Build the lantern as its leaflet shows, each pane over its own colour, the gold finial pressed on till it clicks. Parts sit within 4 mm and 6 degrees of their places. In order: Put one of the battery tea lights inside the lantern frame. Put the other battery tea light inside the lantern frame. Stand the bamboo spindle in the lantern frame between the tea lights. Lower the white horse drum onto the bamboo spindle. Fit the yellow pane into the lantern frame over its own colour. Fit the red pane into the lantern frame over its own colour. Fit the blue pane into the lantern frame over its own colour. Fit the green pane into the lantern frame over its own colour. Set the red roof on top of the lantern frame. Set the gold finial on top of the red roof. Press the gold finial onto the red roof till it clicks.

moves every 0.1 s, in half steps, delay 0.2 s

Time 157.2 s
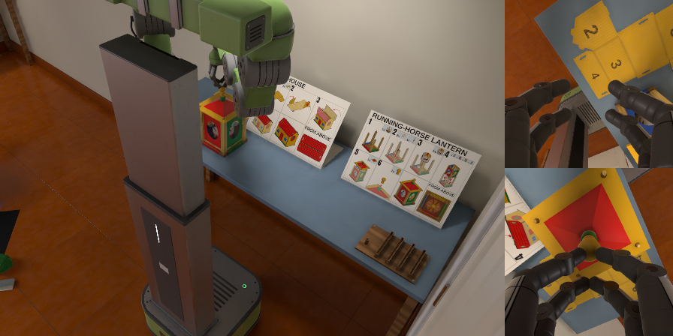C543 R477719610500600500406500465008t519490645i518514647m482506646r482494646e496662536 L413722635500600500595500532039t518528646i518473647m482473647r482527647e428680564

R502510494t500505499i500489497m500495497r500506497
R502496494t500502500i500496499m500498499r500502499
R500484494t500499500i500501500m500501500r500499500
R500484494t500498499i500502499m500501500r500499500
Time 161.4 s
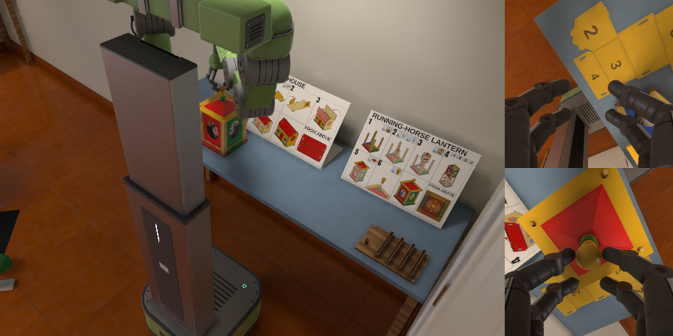C543 R477723610500600500406500465028t519478647i518522647m482520646r482480646e496665535 L413722636500600500595500532039t518528646i518473647m482473647r482527647e428680563

Rm500503501
R501484496
R501466496t500498500i500502500m500503501r500497501
R504452495t500495500i500505500m500505500r500494501
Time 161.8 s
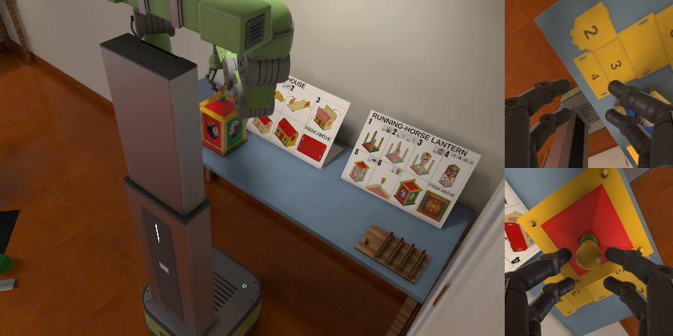C543 R477722609500600499406500465035t519475647i518525647m482525646r482476646e496665535 L413722636500600500595500532039t518528646i518473647m482473647r482527647e428680563

R510444488m500505500
R529452473r500496500
R550468457
R570486439
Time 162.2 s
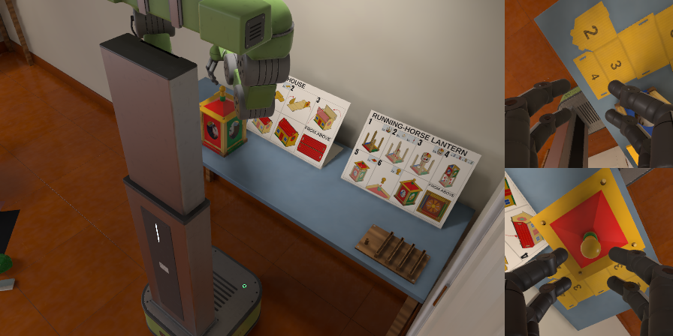C543 R480711607500600500406500465044t519470647i518530647m482530647r482470647e498661533 L413722636500600500595500532039t518528646i518473647m482473647r482527647e428680563

R583500431e538510434
R586506428
R586510428e534520433
R586510429
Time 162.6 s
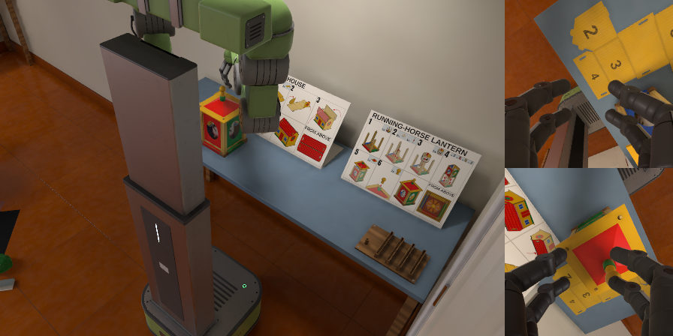C543 R494710595499600501406500465045t519470647i518530647m482530647r482469647e504663522 L413722636500600500595500532039t518528646i518473647m482473647r482527647e428680563

R580510434
R562508447
R542506463
R523502478
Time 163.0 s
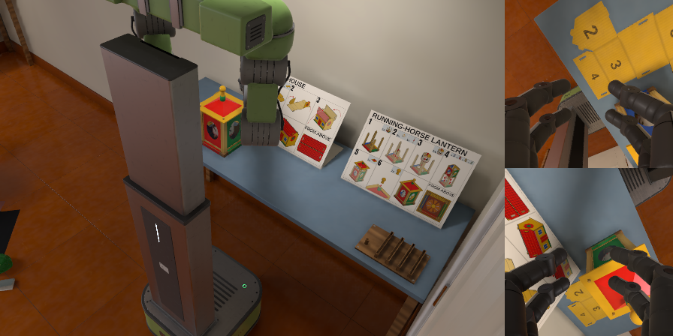C543 R513712580499600500406500465045t519470647i518530647m482530647r482469647e512667505 L413722636500600500595500532039t518528646i518473647m482473647r482527647e428680564

Re501536502
hold
R501500498
hold
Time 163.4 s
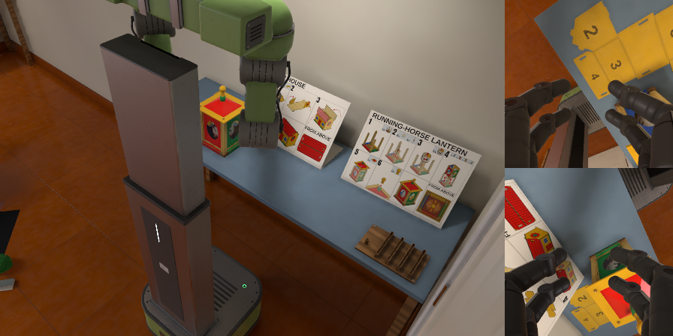C543 R516712578500600500406500465045t519470647i518530647m482530647r482469647e512667503 L413722636500600500595500532039t518528646i518473647m482473647r482527647e428680564

Re500534506
R501502496 L501496496
hold
hold
hold
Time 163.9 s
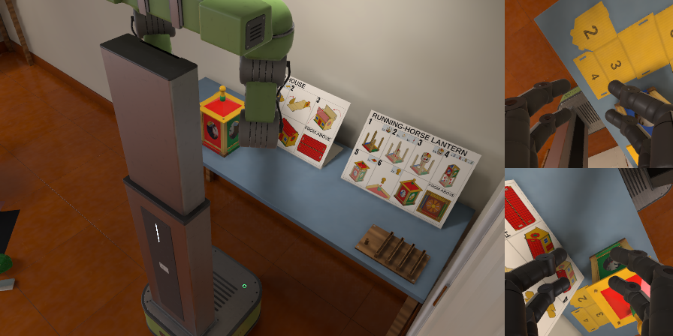C543 R516713578500600499406500465045t519470647i518530647m482530647r482469647e512668503 L413722636500600500595500532039t518528646i518473647m482473647r482527647e428680563

hold
hold
hold
hold
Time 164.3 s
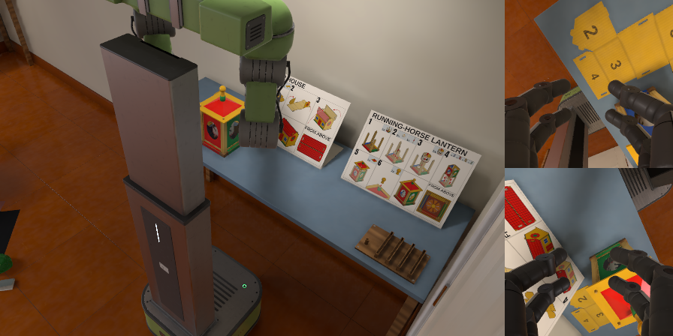C543 R516713578500600500406500465045t519470647i518530647m482530647r482469647e512668503 L413722636500600500595500532039t518528646i518473647m482473647r482527647e428680564

hold
hold
hold
hold
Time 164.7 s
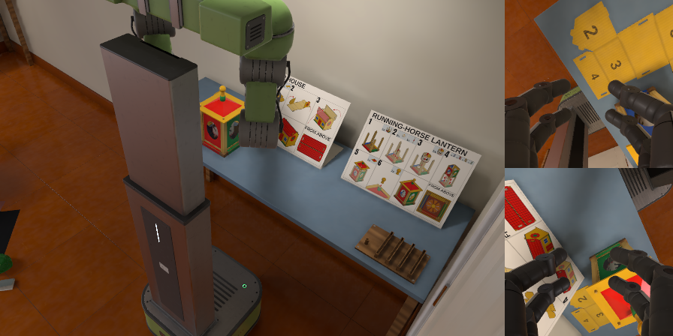C543 R516713578500600500406500465045t519470647i518530647m482530647r482469647e512668503 L413722636500600500595500532039t518528646i518473647m482473647r482527647e428680563

done
